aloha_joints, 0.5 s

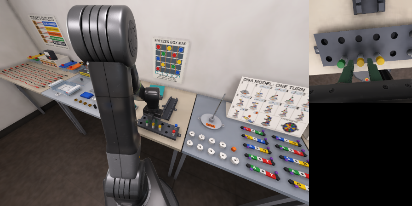R joints 30 23 114 0 43 20, 318 -223 870, 0 0 -100, -76 -65 0, 31. Torso joints 395. Base. Camera -94 -37 1443, 67 -32 -67, -43 -90 0
[0.520, 0.404, 1.981, 0.000, 0.757, 0.349, 0.28, 0.395, 0.000, 0.000, 0.000]

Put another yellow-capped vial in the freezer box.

[0.519, 0.431, 1.989, 0.001, 0.723, 0.349, 0.13, 0.395, 0.000, 0.000, 0.000]
